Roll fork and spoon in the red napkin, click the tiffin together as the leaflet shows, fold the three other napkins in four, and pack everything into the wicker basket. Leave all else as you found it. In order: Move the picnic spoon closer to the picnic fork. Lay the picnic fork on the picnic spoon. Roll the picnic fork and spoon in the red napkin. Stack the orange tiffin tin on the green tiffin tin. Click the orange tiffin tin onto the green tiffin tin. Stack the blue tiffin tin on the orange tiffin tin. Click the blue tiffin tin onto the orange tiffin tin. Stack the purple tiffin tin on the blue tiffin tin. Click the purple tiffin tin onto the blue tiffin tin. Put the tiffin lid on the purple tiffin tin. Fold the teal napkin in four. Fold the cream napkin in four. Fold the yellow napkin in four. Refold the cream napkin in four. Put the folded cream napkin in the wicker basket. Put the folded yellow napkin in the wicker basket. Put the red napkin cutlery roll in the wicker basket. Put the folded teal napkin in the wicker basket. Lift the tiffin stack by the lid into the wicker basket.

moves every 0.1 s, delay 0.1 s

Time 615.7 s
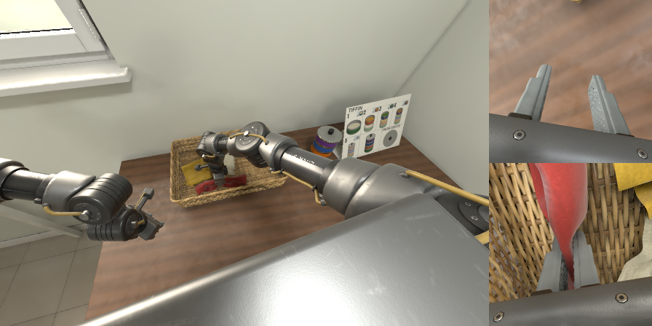C554 R469692356501600495474505597008e509588328 L422650297492594533585524452040e374556287

R500504500e497502497
R500503500
R500503500
R501503500
R501504500
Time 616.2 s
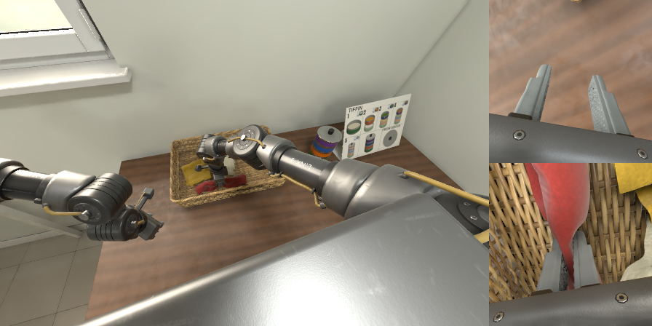C554 R469694356501600495474505597008e507589326 L422650297492594533585524452040e374556287

R500504500
R500499500
hold
hold
hold
